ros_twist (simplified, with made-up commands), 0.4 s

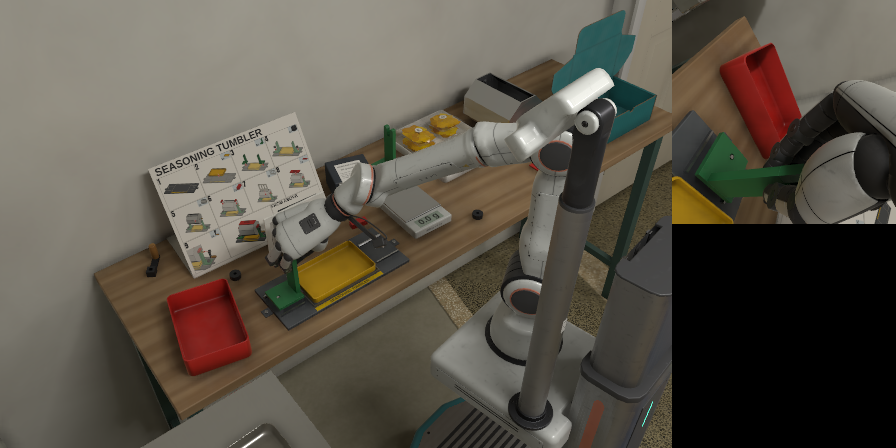R 534 271 129, 51 -2 -86, 18 98 9, 6, tips 22 52 176, 34 78 179, 9 80 177, -15 61 79, -31 60 72. Base. Camera -387 925 1218, 57 -50 -66, -70 -71 -7

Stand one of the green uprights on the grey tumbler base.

twist: {linear: {x: 0.000, y: 0.000, z: -0.023}, angular: {x: 0.00, y: 0.00, z: 0.00}}
gripper: {position: 0.000}
thumb: {thumb_x: 0.000, thumb_y: 0.000, thumb_z: 0.000}
index: {index_x: 0.000, index_y: 0.000, index_z: 0.000}
middle: {middle_x: 0.000, middle_y: 0.000, middle_z: 0.000}
ring: {ring_x: 0.000, ring_y: 0.000, ring_z: 0.000}
little: {little_x: 0.000, little_y: 0.000, little_z: 0.000}
cmd_vel: {linear: {x: 0.000, y: 0.000}, angular: {z: 0.000}}
